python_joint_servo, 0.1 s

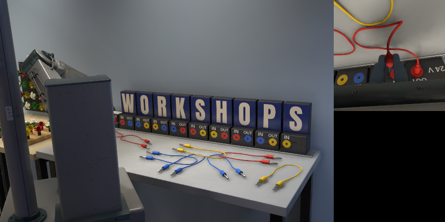R joints -23 61 -54 80 39 39 24, 722 -165 937, 27 -38 -88, 82 57 0, 13. Torso joints 544. Base. Camera -925 28 1371, 94 -27 -23, -29 -96 -5
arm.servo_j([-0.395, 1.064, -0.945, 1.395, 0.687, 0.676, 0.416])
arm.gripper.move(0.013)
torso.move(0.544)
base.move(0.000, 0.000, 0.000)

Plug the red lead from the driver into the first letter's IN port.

arm.servo_j([-0.323, 1.062, -0.879, 1.347, 0.693, 0.653, 0.310])
arm.gripper.move(0.000)
